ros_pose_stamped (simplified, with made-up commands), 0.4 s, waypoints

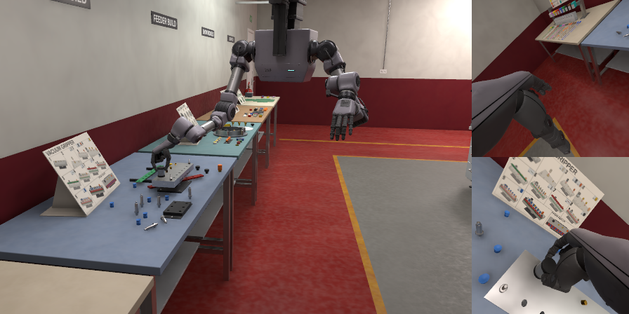R 568 -402 121, 1 1 -100, 31 -95 -1, 14, tips 13 27 124, 22 67 125, 5 44 67, -11 40 59, -27 38 54. L 498 375 336, 0 0 -100, -100 0 0, 96, tips 15 12 123, 26 -105 124, 5 -106 125, -16 -106 122, -40 -102 103. Base. Camera 2029 629 615, -89 -40 -24, -41 91 1
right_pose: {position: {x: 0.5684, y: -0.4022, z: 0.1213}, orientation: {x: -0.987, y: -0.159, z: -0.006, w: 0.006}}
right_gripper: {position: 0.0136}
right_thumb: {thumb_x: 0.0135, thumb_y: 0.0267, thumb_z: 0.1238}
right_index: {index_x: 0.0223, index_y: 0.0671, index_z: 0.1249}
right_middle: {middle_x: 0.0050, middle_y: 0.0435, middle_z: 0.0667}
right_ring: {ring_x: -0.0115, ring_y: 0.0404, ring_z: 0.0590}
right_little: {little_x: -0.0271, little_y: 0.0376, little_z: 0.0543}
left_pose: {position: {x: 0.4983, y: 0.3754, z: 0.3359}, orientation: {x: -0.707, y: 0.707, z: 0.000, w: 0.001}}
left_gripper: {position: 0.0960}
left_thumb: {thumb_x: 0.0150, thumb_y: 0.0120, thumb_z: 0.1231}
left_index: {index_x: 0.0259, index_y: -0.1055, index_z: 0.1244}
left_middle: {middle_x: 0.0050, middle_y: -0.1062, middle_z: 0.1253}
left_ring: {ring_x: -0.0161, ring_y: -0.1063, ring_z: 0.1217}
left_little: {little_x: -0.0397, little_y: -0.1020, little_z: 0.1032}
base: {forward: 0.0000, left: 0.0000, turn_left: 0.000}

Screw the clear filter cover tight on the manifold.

right_pose: {position: {x: 0.5658, y: -0.4003, z: 0.1223}, orientation: {x: -0.991, y: 0.133, z: 0.000, w: 0.000}}
right_gripper: {position: 0.0146}
right_thumb: {thumb_x: 0.0138, thumb_y: 0.0257, thumb_z: 0.1238}
right_index: {index_x: 0.0223, index_y: 0.0684, index_z: 0.1250}
right_middle: {middle_x: 0.0050, middle_y: 0.0435, middle_z: 0.0678}
right_ring: {ring_x: -0.0115, ring_y: 0.0404, ring_z: 0.0600}
right_little: {little_x: -0.0271, little_y: 0.0376, little_z: 0.0547}
left_pose: {position: {x: 0.4977, y: 0.3752, z: 0.3355}, orientation: {x: -0.707, y: 0.707, z: 0.000, w: 0.000}}
left_index: {index_x: 0.0259, index_y: -0.1054, index_z: 0.1244}
